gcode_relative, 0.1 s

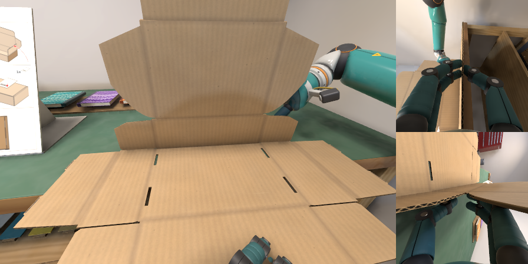R 484 -187 910, -14 89 -44, -1 45 89, 15, tips 0 -17 146, 12 17 146, -12 15 147. L 252 -96 855, 52 -85 -3, -2 2 -100, 0, tips 0 8 145, 12 -6 145, -12 -5 147. Base. Head -9 30. Camera 197 -15 1051, 85 -14 -50, -16 -99 0

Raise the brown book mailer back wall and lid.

T1 G91 G1 X-4.5 Y0.6 Z0.5 A-0.9 B-3.5 C1.5 S13.7
T1 M100 (index) 0.0 -1.0 0.0
